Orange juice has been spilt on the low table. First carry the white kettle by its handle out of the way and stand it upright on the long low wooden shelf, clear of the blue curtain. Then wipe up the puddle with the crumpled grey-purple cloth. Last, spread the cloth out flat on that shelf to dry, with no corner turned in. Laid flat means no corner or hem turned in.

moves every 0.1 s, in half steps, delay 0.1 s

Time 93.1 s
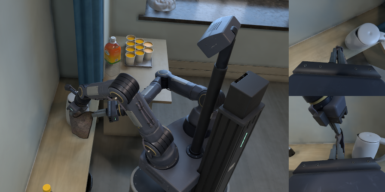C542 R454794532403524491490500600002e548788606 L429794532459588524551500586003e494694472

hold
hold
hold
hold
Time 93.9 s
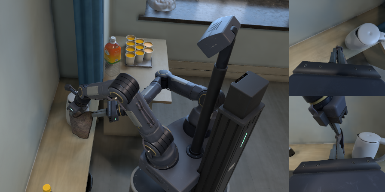C542 R454794532403524491490500600002e548788606 L429794532459588524551500586003e494694472

hold
hold
hold
R503492501 L500500500497488495500
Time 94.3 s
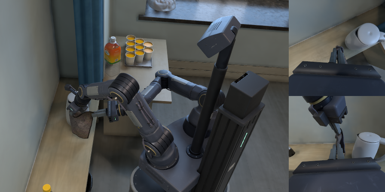C542 R454794532403524491490500600002e548788606 L429794532459588524551500586003e494694472

R503486501499500503500 L500502500496478491500
R500482500500500504500 L498502501495472489500
R500482500500500504500 L499504498495470489500
R502482499500500504500 L498502501494470487500e490504534
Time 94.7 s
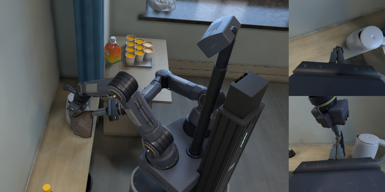C542 R454792532403522491490500600002e548787606 L428794532462591516538499593003e493694475

R504482500 L500502500495472489500
R503488501 L500500500496482493500
hold
L500498500500498500500
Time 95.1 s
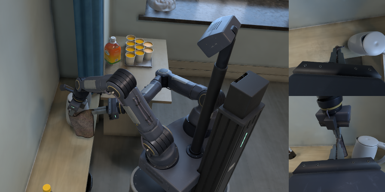C542 R454789533403521491490500600002e548786606 L428795532467594507522500597003e491695480

hold
hold
hold
hold
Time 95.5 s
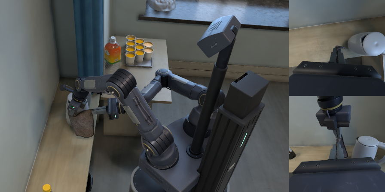C542 R454789532403521491490500600002e548786606 L428795532467594507522500597003e491695480

hold
L499500498
hold
hold
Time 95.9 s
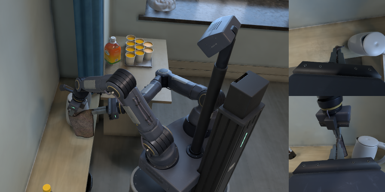C542 R454789532403521491490500600002e548786606 L428795532467594507522500597003e491695480

hold
hold
hold
hold
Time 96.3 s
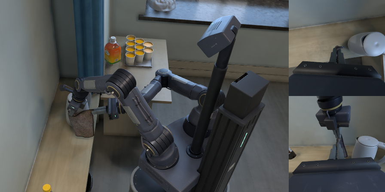C542 R454789532403521491490500600002e548786606 L428795532467594507522500597003e491695480

hold
hold
hold
hold
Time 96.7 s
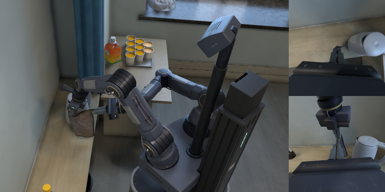C542 R454789532403521491490500600002e548786606 L428795532467594507522500597003e491695480

hold
hold
hold
hold
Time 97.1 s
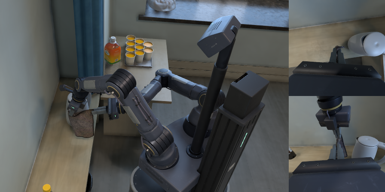C542 R454789532403521491490500600002e548786606 L428795532467594507522500597003e491695480

hold
hold
hold
hold
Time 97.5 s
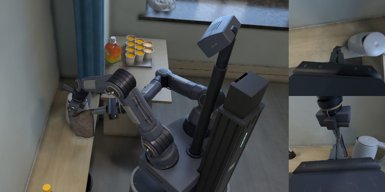C542 R454789532403521491490500600002e548786606 L428795532467594507522500597003e491695480

hold
hold
hold
hold
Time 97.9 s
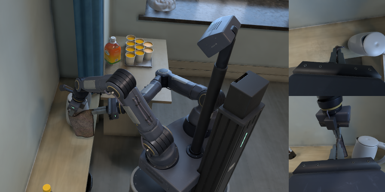C542 R454789532403521491490500600002e548786606 L428795532467594507522500597003e491695480

hold
hold
hold
hold
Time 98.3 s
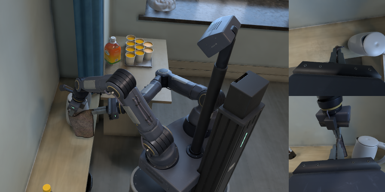C542 R454789532403521491490500600002e548786606 L428795532467594507522500597003e491695480

hold
hold
hold
hold
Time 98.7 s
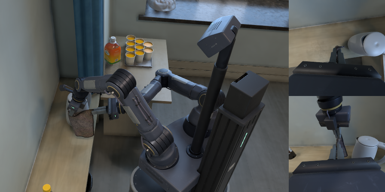C542 R454789532403521491490500600002e548786606 L428795532467594507522500597003e491695480

R499498498 L497500499504486500500
R495500498 L496502500508472498500
R493500499 L493502499510464497500
R494500501 L491502500508466498500
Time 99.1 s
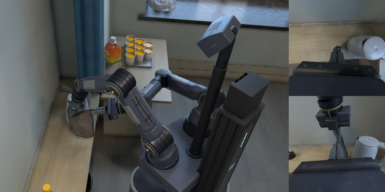C542 R453790532403521491490500600002e547786606 L427796532467594507510496599003e491695481

R494500501 L491502500508466498500
R493500499 L492502502510466497500
R493500499 L493502499510464497500
R493500499 L493502499510464497500
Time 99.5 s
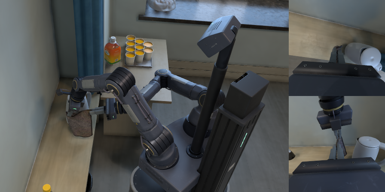C542 R451790532403521491490500600002e547786605 L425797532467594505486490598003e490696484

R494500501 L494502501510466497500
R494500501 L493502499510466497500
R494502501 L493502499508466498500e489508505
R493502499 L492502502508466498500
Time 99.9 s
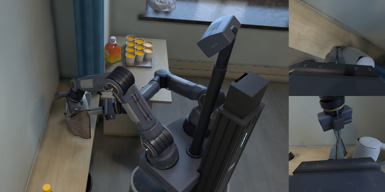C542 R449790532403521491490500600002e546786605 L423797532468595503462484591003e489697486

L496500500505478497500
hold
hold
L500498500
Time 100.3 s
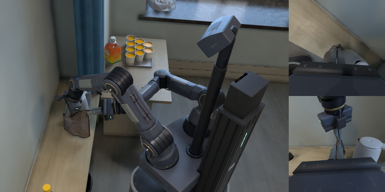C542 R448791532403521491490500600002e546786604 L422798532470595502451482585003e488698486

hold
hold
hold
hold
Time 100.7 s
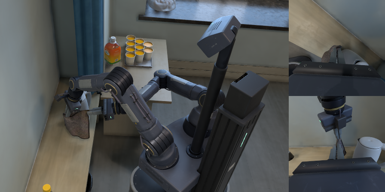C542 R448791532403521491490500600003e546786604 L422798532469595502451482585003e488698486

hold
hold
hold
hold
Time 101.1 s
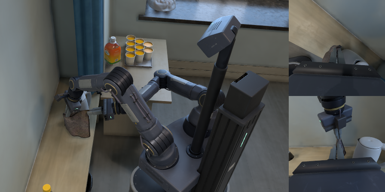C542 R448791532403521491490500600003e546786604 L422798532469595502451482585003e488698486

hold
hold
hold
hold
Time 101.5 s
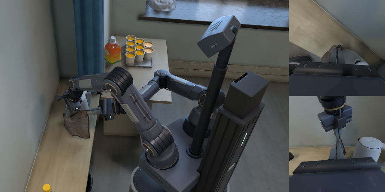C542 R448791532403521491490500600003e546786604 L422798532469595502451482585003e488698486

hold
hold
hold
hold
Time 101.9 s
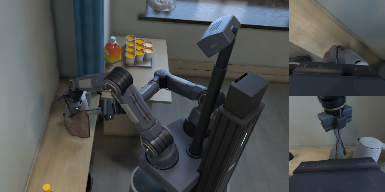C542 R448791532403521491490500600003e546786604 L422798532469595502451482585003e488698486

hold
hold
hold
hold
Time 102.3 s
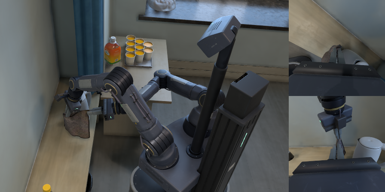C542 R448791532403521491490500600003e546786604 L422798532469595502451482585003e488698486

hold
hold
hold
hold
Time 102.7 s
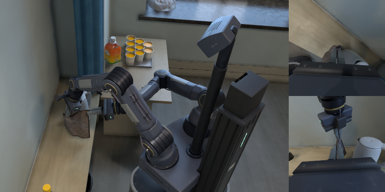C542 R448791532403521491490500600003e546786604 L422798532469595502451482585003e488698486

hold
hold
hold
hold
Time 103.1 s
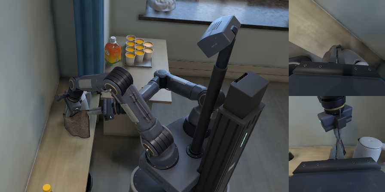C542 R448791532403521491490500600003e546786604 L422798532469595502451482585003e488698486

hold
hold
R503514501499502498500 L502514499
R502532499499500494500 L501530497
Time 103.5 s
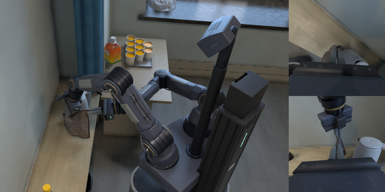C542 R448791532403521491490500600002e546786604 L422798532469595502451482585003e488698486

R503548487502498490500e494504492 L502544486499506503500
R506552471502496490500e487486491 L506546472499514503500
R509558451502492490500e480490481 L510550453498522505500
R511560441502488490500e479502475 L511552441496528506500
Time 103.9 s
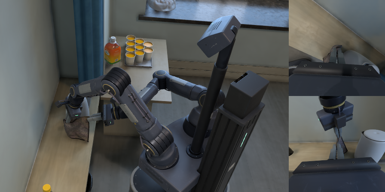C542 R449801528404527489489500599002e545786603 L423807528469595504457482588003e486699487

R512562434501488488500e472494471 L511554437496534506500
R512560438502488490500e472488469 L510552439495536504500
R511556441502488490500e473490469 L510548444495540507500
R510550448502490490500e474484470 L509540451495540507500
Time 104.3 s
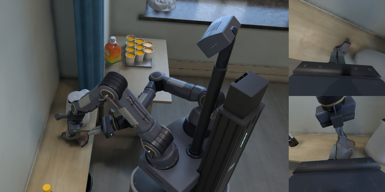C542 R451814515408534482480500598002e539785597 L425818515466594509480484597003e483701482

R510548453503492492500e476490469 L508538454495540507500
R508546454503492492500e479496470 L508538454495540507500
R508546454501490493500e480494468 L509538455495540507500
R508544454501490493500e479490466 L510538453495540507500
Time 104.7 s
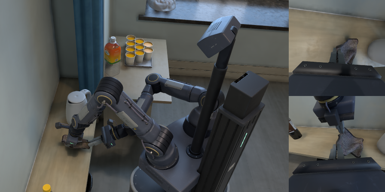C542 R452824506411540477475500597002e534784591 L426827506465592515508487599003e480703477

R508544454502490495500e478488464 L508534454495540507500
R508544454502492495500e475484459 L508532454495538507500
R510540453502492495500 L507530454495540507500
R509536455502492495500 L508526458496540506500
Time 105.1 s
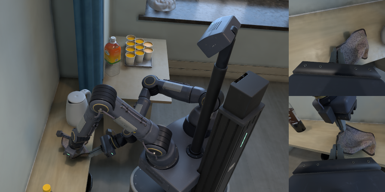C542 R454833496415544472469500595002e530782583 L427834496465591521536492593003e475707470

R509538455502490495500e483498461 L509526455495540507500
R508534454502490495500e481486456 L507524454495538507500e495534413
R507528454503492496500e483490457 L507520456495536507500e494520461
R509524455501492497500e487496460 L507512454496532506500e496506500
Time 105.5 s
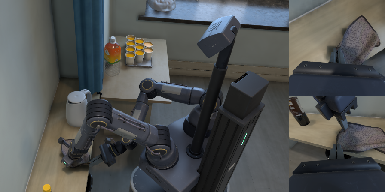C542 R455841487418548467463500593002e526781575 L429840487468591527560497580003e472713456

R507514470501494497500e490494471 L508506471497524504500e495500516
R505506484e495494485 L506504481498512501500e495502504
R502498495500498500500
R502498499
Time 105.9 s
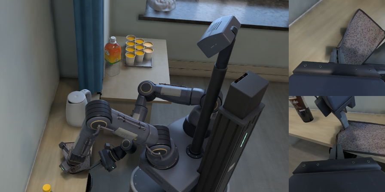C542 R456844482420549465460500592002e524780569 L430841482470591530570500571003e472714456

hold
hold
R499498498 L498498501499500503500
R488496495 L487496495495496507500e501502493
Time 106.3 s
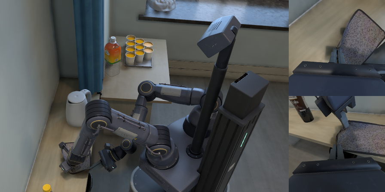C542 R456844481420549465460500592002e524780569 L430841482470591530570500571003e472714456

R479494488 L479496490489494510500e498500505
R471494487 L473496486486492513500e493496539
R463496485 L466496481483490515500
R460496482 L457492476478488520500
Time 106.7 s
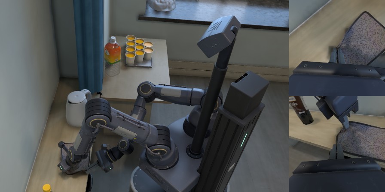C542 R452843479420549465460500592002e523779566 L425841480463590522567509574003e471714458

R471496486 L468494485484492517500
R488496493 L489502496495496507500
L507510505
L512512510504502498500
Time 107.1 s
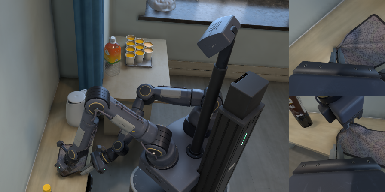C542 R446843477420549465460500592002e522779561 L420841478455588513562520576003e469714475

L512512512507506492500
L511510508514508487500
L504504504515510486500e504516382
L503500501513508489500e507516405
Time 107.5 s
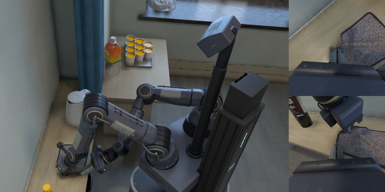C542 R446843477420549465460500592002e522779561 L422844480461590520566511574003e468716467

L500500500507506492500e504514445
L500502500506504495500
L502504499508504494500
L504504498505504493500
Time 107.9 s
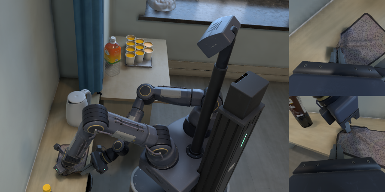C542 R446843477420549465460500592002e522779561 L422844480467590527569504572003e469718454

L499502494
L495502489
L492502488
L492502488
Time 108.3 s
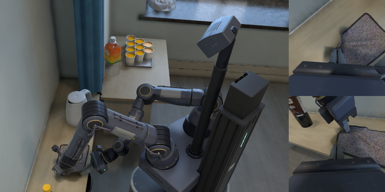C542 R446843477420549465460500592002e522779561 L421844479470591530570500571003e468718459

L495500494500500500500
L498500496
hold
hold
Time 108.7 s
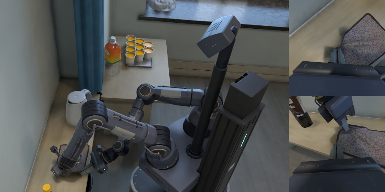C542 R446843477420549465460500592002e522779561 L420844478470591530570500571003e467718459

R502498499500500500522 L500502496500500500521
R501498497 L496502493500500500525
L493500490
R501498497500500500523 L493500490500500500529
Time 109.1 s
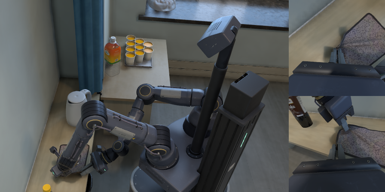C542 R446843476420549465460500592014e522779561 L420844477470591530570500571003e467718459

R502498495 L492500493
R503492492 L494494492
R509472496 L495474494
R517446503 L500450491
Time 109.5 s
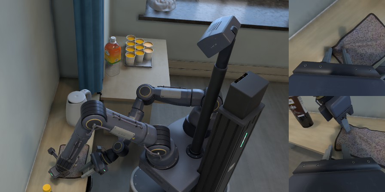C542 R447842475420549465460500592030e522779560 L418844475470591530570500571032e467719460

R522434518500502500500 L524432486
R526438534500504500504 L550426480
R529446564501510502500 L568420475
R532458587501514502507 L577422475
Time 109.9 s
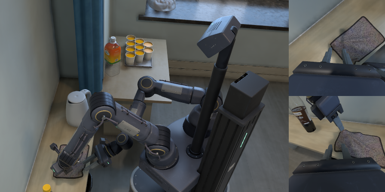C542 R451830480419549467462500592030e522770565 L424830472470591530570500571032e475709461

R532462602499516503500 L582420473
R531464603498518501503 L577428475
R532464602500518500500e535464572 L548454485
R533464604500518500500e540460567 L520482495
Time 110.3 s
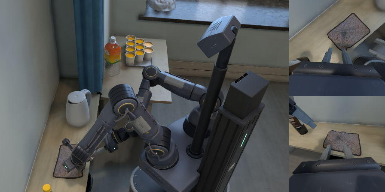C542 R458822501415548476473500596040e528764581 L440815467469590530570500571032e494695458

R532464605501518502500e545462569 L504498498
R532464605501518502505e551468571
R532462602500516500500
R530466597500516500500
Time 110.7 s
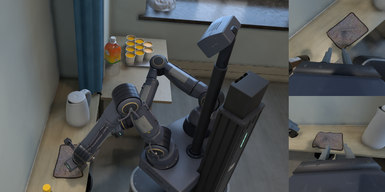C542 R464815522413547487485500599045e537756596 L440815467470591530570500571032e497694458

R519480562
R510492524
R502498504500502500500
hold
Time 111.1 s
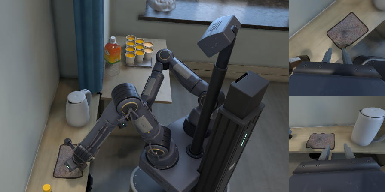C542 R468811532412547491490500599045e545752604 L440815467470591530570500571032e497694458

hold
hold
hold
L485514510500486500500
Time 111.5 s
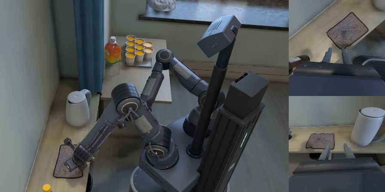C542 R467811533412547492491500600045e545752604 L440815467470591530570500571032e497694458

L469528518499472498497
L459538525498464496500
L460536522497462499500
L460536522497462499500
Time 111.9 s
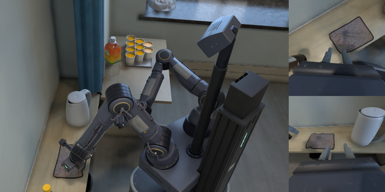C542 R467811532412548492491500600045e545752604 L434821470467591523556499583032e491697460

L463536520499462498500
L462536523499464498500
L464536522499464498500
L461534521499464498500
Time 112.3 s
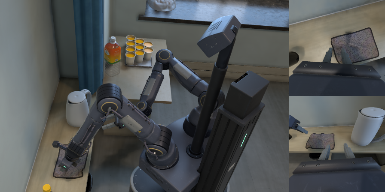C542 R467811532412548492491500600045e545752604 L426829475463592513532499595029e481702466

L463536520499464498497
L465538519497468499500
L469538515498474501500
L478532511498484501500
